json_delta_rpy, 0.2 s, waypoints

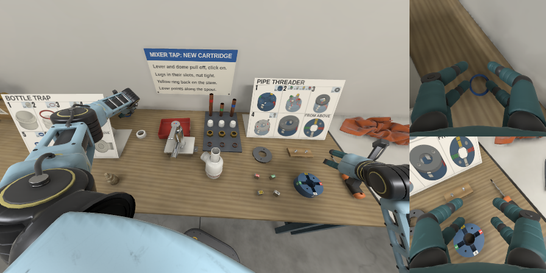R 540 -299 1011, 70 -10 -70, -14 -99 0, 46, tips 19 -31 131, 19 31 131, -19 31 131, -19 -31 131. L 501 743 903, 12 70 -71, 98 -17 0, 30, tips 19 23 131, 19 -23 131, -19 -21 131, -19 22 131. Base. Head 25 50. Camera 123 34 1435, 58 27 -77, 42 -91 0

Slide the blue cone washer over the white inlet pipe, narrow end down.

{"right": {"position": {"x": 0.0, "y": -0.1, "z": -0.1}, "rotation": {"roll": 0.1, "pitch": 0.0, "yaw": 0.0}, "thumb": {"thumb_x": 0.0, "thumb_y": -0.4, "thumb_z": -0.1}, "index": {"index_x": 0.0, "index_y": -0.1, "index_z": 0.0}, "middle": {"middle_x": 0.0, "middle_y": 0.5, "middle_z": -0.5}, "ring": {"ring_x": 0.0, "ring_y": -0.5, "ring_z": -0.5}}, "left": {"position": {"x": 3.8, "y": -31.3, "z": 6.6}, "rotation": {"roll": -0.5, "pitch": -0.1, "yaw": 3.0}, "grip": 0.27, "thumb": {"thumb_x": 0.0, "thumb_y": 0.0, "thumb_z": 0.1}, "index": {"index_x": 0.0, "index_y": -0.4, "index_z": 0.6}, "middle": {"middle_x": 0.0, "middle_y": 6.5, "middle_z": -1.5}, "ring": {"ring_x": 0.0, "ring_y": -8.0, "ring_z": -2.0}}, "base": {"forward": -0.3, "left": 0.2, "turn_left": 0.0}, "head": {"pan": -0.1, "tilt": 0.0}}
